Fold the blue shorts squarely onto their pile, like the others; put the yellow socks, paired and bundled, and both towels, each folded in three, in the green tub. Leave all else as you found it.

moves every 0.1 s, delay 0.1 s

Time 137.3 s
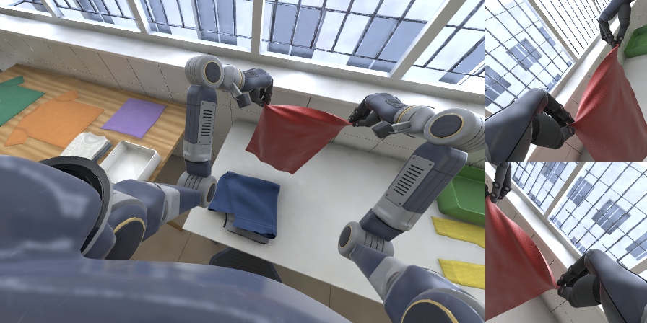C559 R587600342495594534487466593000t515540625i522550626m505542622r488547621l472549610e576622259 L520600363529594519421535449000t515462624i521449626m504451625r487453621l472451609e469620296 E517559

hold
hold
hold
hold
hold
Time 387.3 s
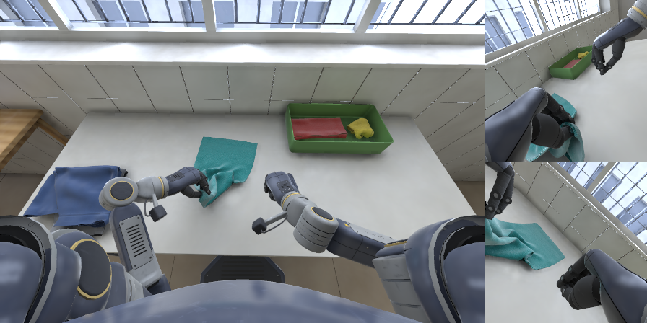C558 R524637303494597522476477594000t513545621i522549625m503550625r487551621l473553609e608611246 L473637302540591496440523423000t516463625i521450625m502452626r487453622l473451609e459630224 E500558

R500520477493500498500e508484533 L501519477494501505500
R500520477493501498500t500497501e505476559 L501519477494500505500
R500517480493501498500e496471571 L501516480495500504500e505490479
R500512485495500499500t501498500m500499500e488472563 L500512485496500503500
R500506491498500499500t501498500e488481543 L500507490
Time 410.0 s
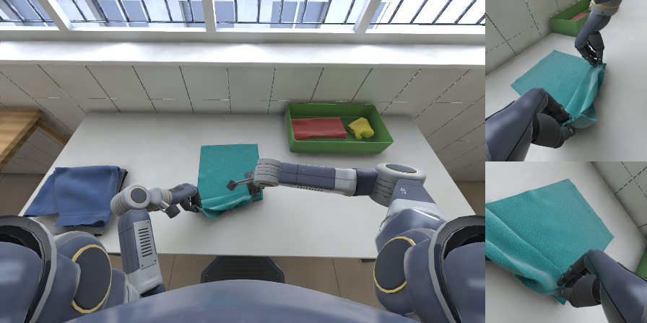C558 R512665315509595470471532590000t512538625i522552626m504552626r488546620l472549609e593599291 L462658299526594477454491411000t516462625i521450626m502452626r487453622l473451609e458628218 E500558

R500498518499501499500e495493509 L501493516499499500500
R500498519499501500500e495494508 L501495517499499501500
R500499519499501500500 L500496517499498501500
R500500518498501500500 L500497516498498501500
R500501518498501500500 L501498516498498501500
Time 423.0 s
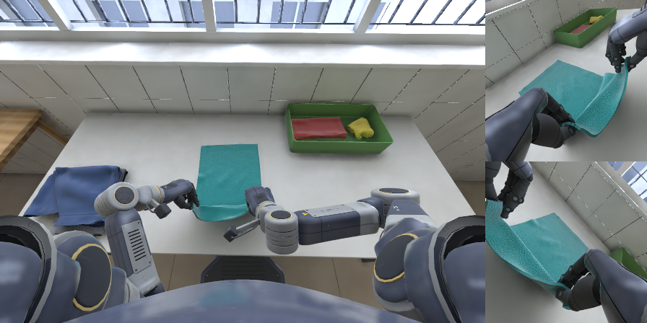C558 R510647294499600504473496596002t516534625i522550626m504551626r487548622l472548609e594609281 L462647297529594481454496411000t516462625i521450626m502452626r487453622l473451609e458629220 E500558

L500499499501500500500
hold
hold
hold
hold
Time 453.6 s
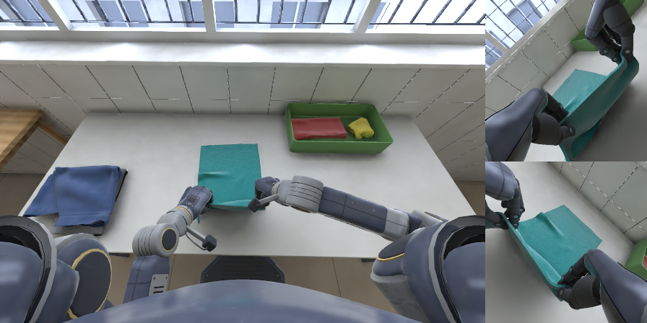C558 R517646297490597478464517592000t515537625i521549625m504549625r488547622l472549610e606607265 L474647296507598519466520408000t515463626i520446626m505451627r488453622l472451609e460607187 E500558

R501502480498497499500 L500501480497502501500e497482486
R501502479498497499500 L500501480497503501500
R500502480498497499500 L500502480497503501500
R500502485 L500502484498502501500
R500502490499499499500 L499502490499501501500
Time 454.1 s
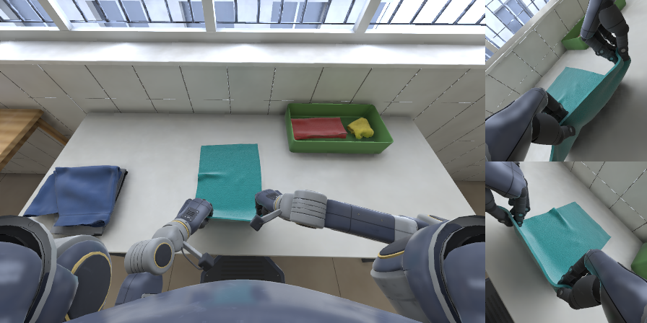C558 R517648286492596475460520589000t515537625i521549625m504549625r488547622l472549610e609606262 L474648285506599514462515409000t515463626i520446626m505451627r488453622l472451609e458597180 E500558

R500501494 L499501495
hold
hold
R500499500
hold
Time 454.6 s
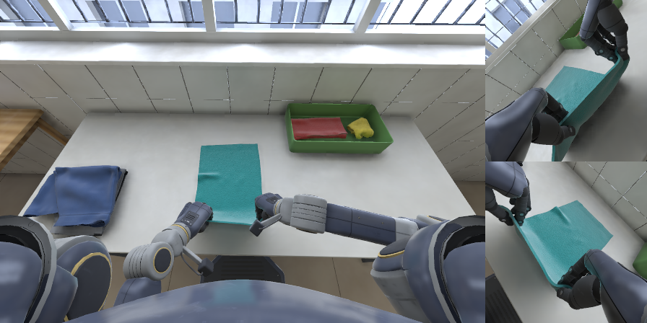C558 R517648284493596474460521589000t515537625i521549625m504549625r488547622l472549610e609606262 L474648284505599513461514409000t515463626i520446626m505451627r488453622l472451609e457594178 E500558

hold
hold
hold
hold
hold
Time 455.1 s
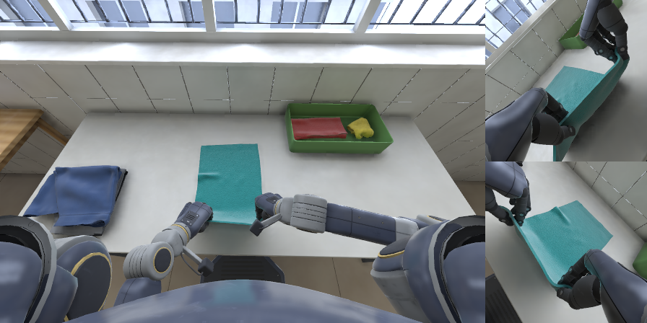C558 R517648284493596474459521589000t515537625i521549625m504549625r488547622l472549610e609606262 L474648284505599513461514409000t515463626i520446626m505451627r488453622l472451609e457594178 E500558

hold
hold
hold
hold
hold
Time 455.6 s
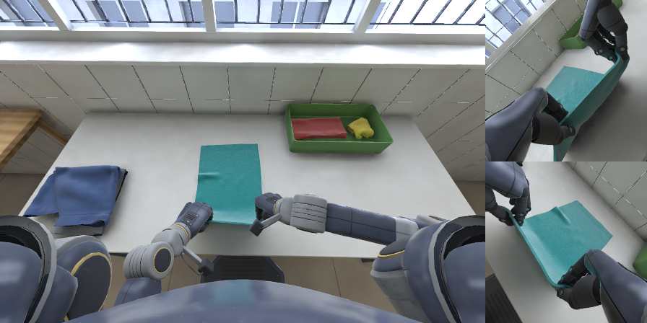C558 R517648284493596474459521589000t515537625i521550625m504549625r488547622l472549610e609606262 L474648284505599513461514409000t515463626i520446626m505451627r488453622l472451609e457594178 E500558

hold
hold
hold
R500500499 L500500498
R500500497 L500500496
R500500496 L500500493
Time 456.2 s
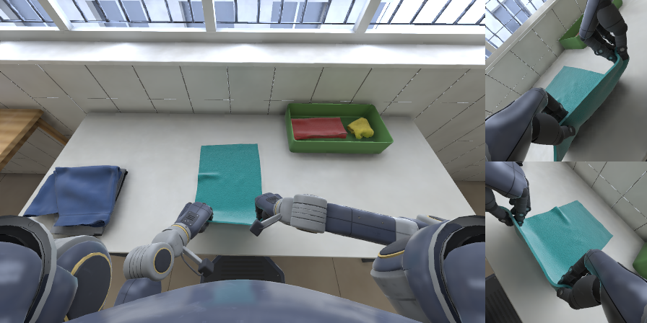C558 R517648284493596474459521589000t515537625i521550625m504549625r488547622l472549610e609606262 L474649283505599513461514409000t515463626i520446626m505451627r488453622l472451609e457594177 E500558

R499500495 L500500492
R499500495 L500500492500499500500
R499500495 L500501492
R499500496 L501501494
R499500497 L501500496
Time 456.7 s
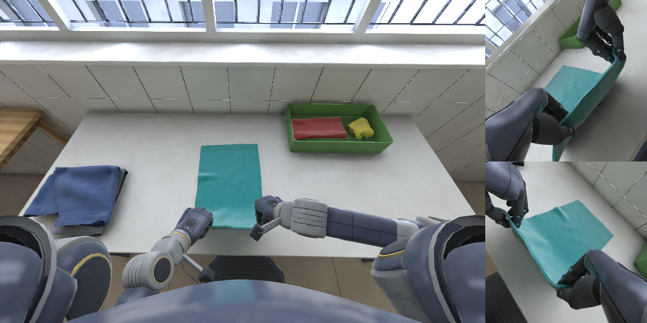C558 R517648282493596474460521589000t515537625i521549625m504549625r488547622l472549610e609606262 L474649279505599513462514409000t515463626i520446626m505451627r488453622l472451609e456588174 E500558

L500500497
hold
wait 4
L499500500
hold
R499500500
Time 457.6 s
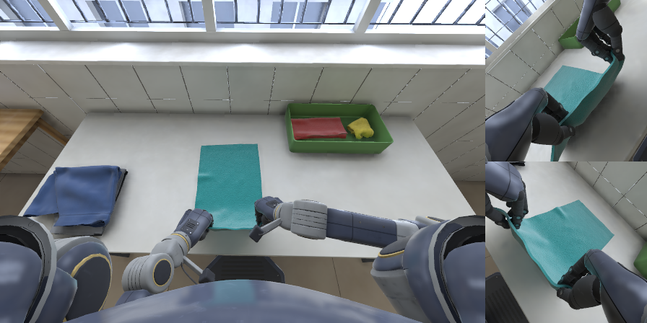C558 R517648281493596474459521589000t515537625i521549625m504549625r488547622l472549610e609606262 L474649279505599513462514409000t515463626i520446626m505451627r488453622l472451609e456587174 E500558

hold
hold
hold
Le496501500
Le488502500
L500499501e485504501
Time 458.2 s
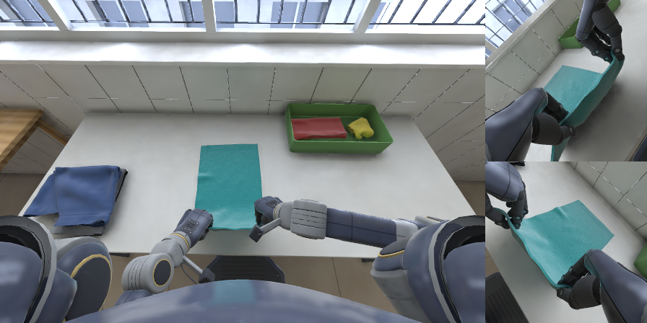C558 R517648281493596474459521589000t515537625i521549625m504549625r488547622l472549610e609606262 L474649279505599513462514409000t515463626i520446626m505451627r488453622l472451609e455587174 E500558

R499499502 L500499504499499500500e493509503
R500499506499502500500 L499498507498498500500e506513506
R500498511497503500500 L499497512497497499500e516520511
R500498514496504500500 L500496516497496499500
R499498516496504500500 L499497519496496500500
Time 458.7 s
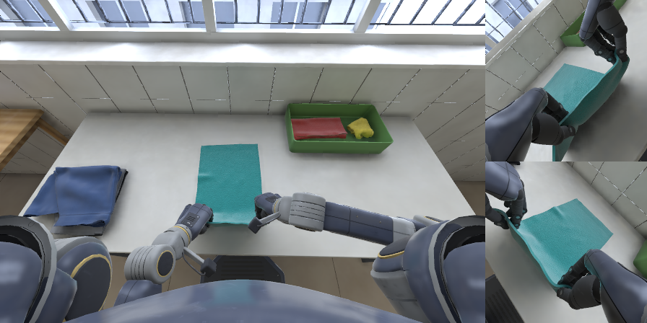C558 R517648285492596472462524590000t515537625i521549625m504549625r488547622l472549610e608607262 L474648283506599510465511407000t515463626i520446626m505451627r488453622l472451609e455593177 E500558

R499498517497504500500 L499497519496496499500
R499498517497505500500 L499497518496496499500
R499498516496505500500 L499498517496496500500
R499500517495505499500 L499499518495496500500
R499500518494505499500 L499499518494496499500
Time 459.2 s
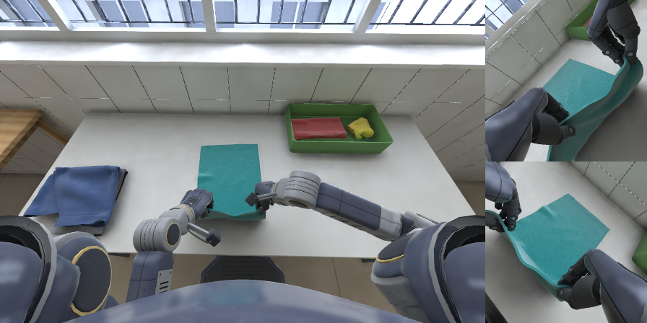C558 R516647294490593465470531590000t515537625i521549625m504549625r488547622l472549610e603610265 L474647293505600502473504404000t515463626i520446626m505451627r488453622l472451609e463609190 E500558

R499500518493506500500 L499499518492495500500
R500501518492506500500 L499500519491495500500
R500501518491506500500 L499500519491495500500
R499500518491506500500 L499500517492495500500
R499500515493505500500 L499500513494496500500
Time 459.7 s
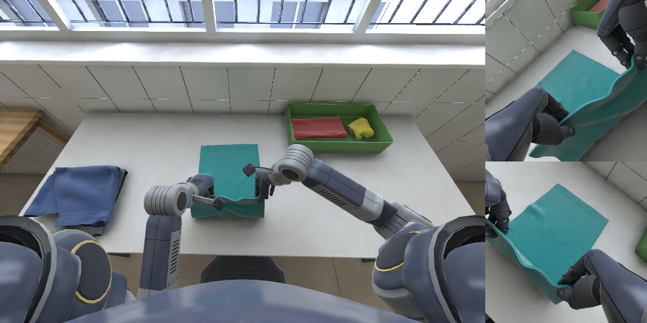C558 R516647304485587452480545587000t515537625i521549625m504549625r488547622l472549610e598612270 L474647303506599487482489402000t515463626i520447626m505451627r488453622l472451609e460626213 E500558

R499500510496503500500 L499500509495497500500
R500500504498502500500 L499499504
hold
hold
hold
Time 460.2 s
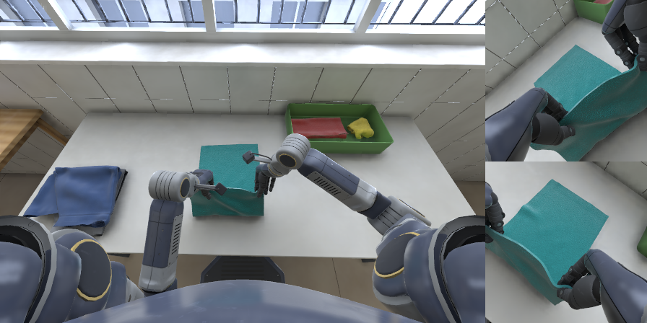C558 R516647308483584448484550585000t515537625i521549625m504549625r488547622l472549610e595612274 L474647306506598482486483403000t515463626i520447626m505451627r488453622l472451609e455630224 E500558

hold
hold
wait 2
R500501502498501499500 L500502502498499500500
R500503506496502499500 L500504506495498500500
R499506510494503500500 L499506510492498501500
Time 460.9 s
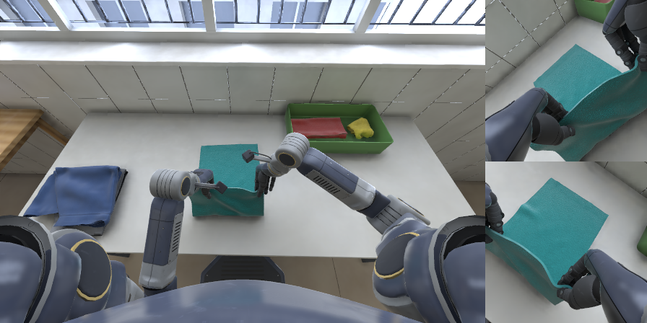C558 R516648309483583446485552584000t515537625i521549625m504549625r488547622l472549610e595612275 L474648307506598480487481403000t515463626i520447626m505451627r488453622l472451609e455631226 E500558

R499508513493504500500 L499507512491497501500
R499508514493505500500 L499508513490496500500
R500508514493505500500 L499508513490496500500
R500508513492505500500 L499507513490497500500
R500508512492504500500 L499507512490497500500
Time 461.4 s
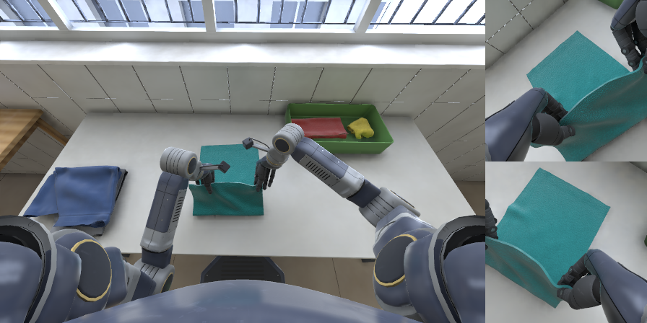C558 R516652316478574437492563577000t515537625i521549625m504549625r488547622l472549610e591611279 L473652313507592463493463407000t515463626i520447626m505451626r488453622l472451609e445633243 E500558

R500506510494504500500 L499506510492497500500
R500504507497503500500 L500504507495498500500
R500502502499501500500 L500501502498499500500
hold
R500499499
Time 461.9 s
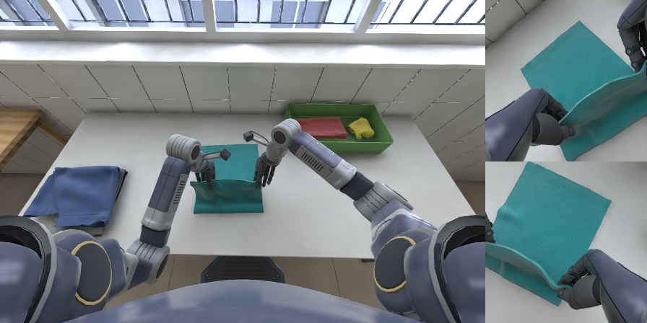C558 R516654319475569432495569572000t515537625i521549625m504549624r488547622l472549610e589610283 L473654317509588453496453412000t515463626i520447626m505451626r488453622l472451609e440631254 E500558

hold
hold
hold
R500502501498501500500 L500502502498499500500
R500505503496502500500e498496507 L499505504495498500500
R500508505494502500500 L499508507492498500500
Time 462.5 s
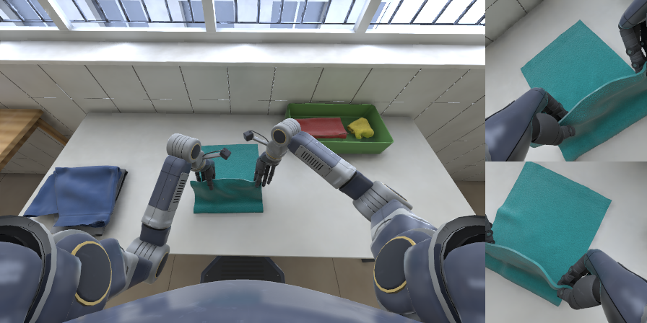C558 R516655320474568431496571571000t515537625i521549625m504549624r488547622l472549610e588610284 L473655318509587451497451413000t515463626i520447626m505451626r488453622l472451609e440631255 E500558

R500511507493503500500 L500510509491497500500
R500512508492503499500 L499511509491497500500
R500511508492503499500 L499511508490497500500
R500510508493504500500 L499511509490497500500
R500511508493504500500 L500511509491497500500
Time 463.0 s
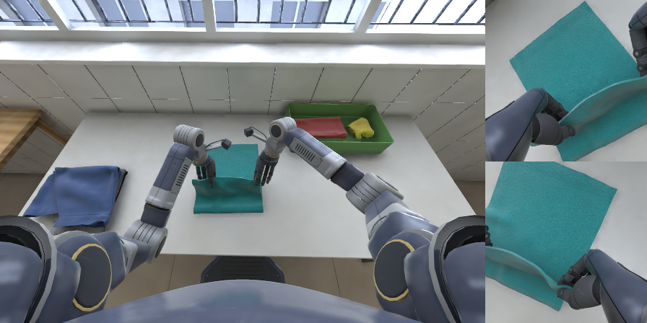C558 R516661324471557423500580560000t515537625i521549625m504549624r488547622l472549610e584609288 L473660322512577437502436423000t514463626i520447626m505451626r488453622l472451609e438628265 E500558

R500511508494503500500 L499512509491497500500
R500511507495502500500 L499512509491497499500
R500510508495502500500 L499511508492498499500
R500510508495502500500 L500511507492499500500
R500507505496501500500 L500509506494499500500
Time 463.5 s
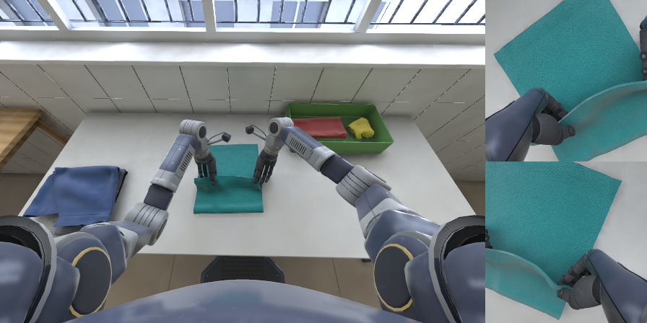C558 R516666329467548419502587550000t515537625i521549625m504549624r488547622l472549610e578607293 L473666327516564425504424436000t514463626i520447626m505451626r488453622l472451609e438624275 E500558

R500505503498501500500 L500506504496499499500
L499502502
hold
R501499499500500500500
hold
